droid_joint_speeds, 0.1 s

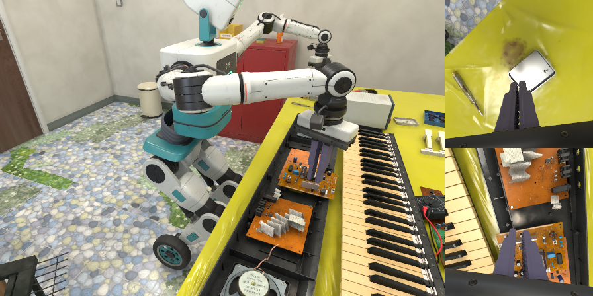R joints 110 52 -105 78 -75 93 139, 524 -348 101, 0 6 -100, -92 40 3, 11. L joints -37 121 19 74 120 -78 143, 458 542 75, 0 0 -100, 54 84 0, 3. Torso joints 192. Base. Camera 506 -974 516, -32 81 -50, 93 36 0

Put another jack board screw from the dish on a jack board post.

[-0.14, -0.18, 0.29, 0.08, 0.19, 0.03, -1.54, 0.91, 0.18, 0.03, 0.12, 0.28, 0.13, -0.10, 0.08, 0.95, 0.000, 0.000, 0.000, 0.00]
